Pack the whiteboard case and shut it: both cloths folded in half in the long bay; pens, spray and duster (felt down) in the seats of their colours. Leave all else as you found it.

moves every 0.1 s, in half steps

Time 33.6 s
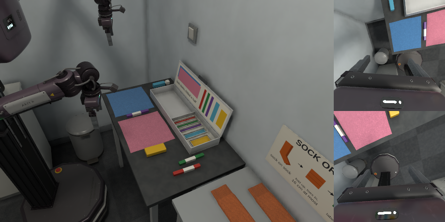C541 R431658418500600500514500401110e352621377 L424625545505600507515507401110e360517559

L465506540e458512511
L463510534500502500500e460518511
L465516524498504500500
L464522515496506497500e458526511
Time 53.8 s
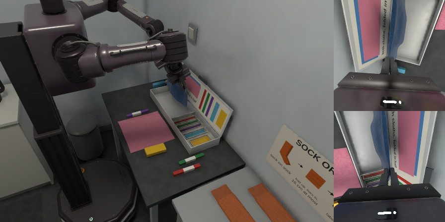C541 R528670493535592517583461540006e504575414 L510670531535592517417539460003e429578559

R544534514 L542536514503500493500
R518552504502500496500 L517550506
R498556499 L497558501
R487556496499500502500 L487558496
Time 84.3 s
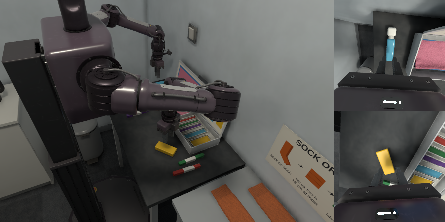C541 R506693422500600500562500578037e537591364 L488694561500600500543500410017e426591537

R498520495500494500500
R498522495500494500500
R499522493500494500500
R499524493502492501500
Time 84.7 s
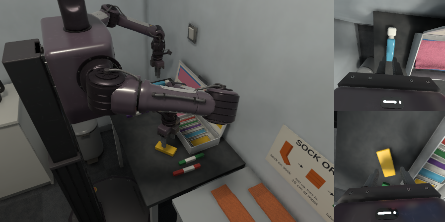C541 R506698421500600499558500581064e537594364 L488694561500600500543500410017e426591537

R498522495502492501500
R499522493500494500500
R498524495501494498500
R499526497
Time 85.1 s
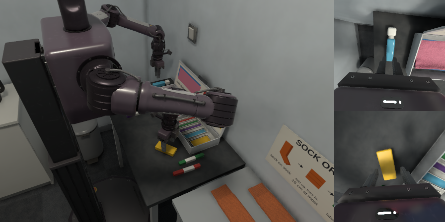C541 R505704420500600500554500584064e536597364 L488694561500600500543500410017e426591537

R499528497500496500500
R499530497
R500528496
R501516498
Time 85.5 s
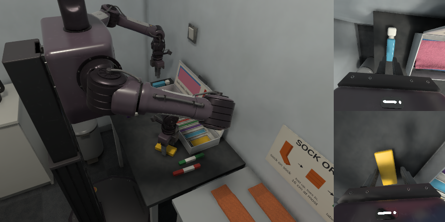C541 R506710420500600500553500585064e536600365 L488694561500600500543500410017e426591537

hold
hold
R499498497500500500473
hold
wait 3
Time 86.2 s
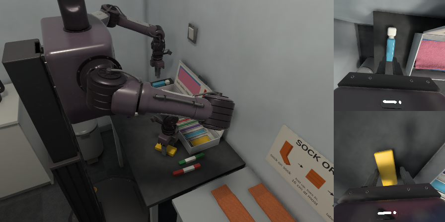C541 R506710420500600500553500585053e535601365 L488694561500600500543500410017e426591537

hold
hold
hold
R499496497502502501500
R499478497502506501500
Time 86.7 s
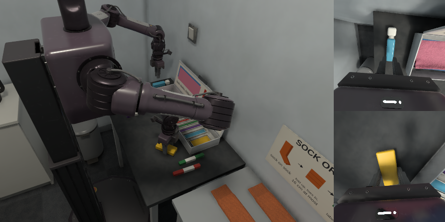C541 R506710420500600500553500585045e535601364 L488694561500600500543500410017e426591537

R499458497500512500500e506474496
R501442498500516500500
R504438500500518500500
R509452500500520500500
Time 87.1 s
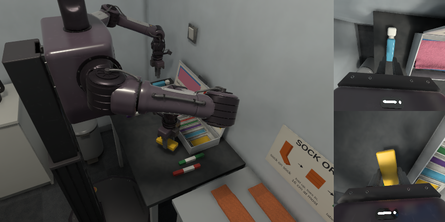C541 R506699420500600500563500578045e537595362 L488694561500600500543500410017e426591537

R513470502500520500500
R513480502500526500500
R513488502500532500500
R514492502500534500500
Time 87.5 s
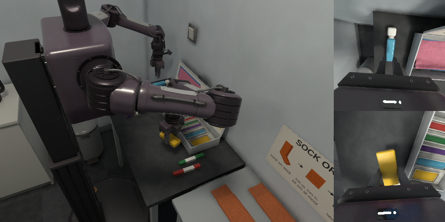C541 R509694421500600500577500564045e537593360 L488694561500600500543500410017e427591537

R515494501500534500500
R516494503500536500500
R516496503500536500500
R519498502500534500500
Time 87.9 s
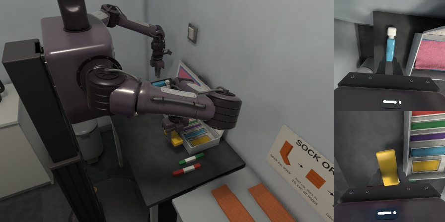C541 R513693422500600500591500540045e537594359 L488694561500600500543500410017e426591537

R522498504500536500500e501500498
R521498503500536500500e501496503
R521498503500534500500
R521500503500534500500
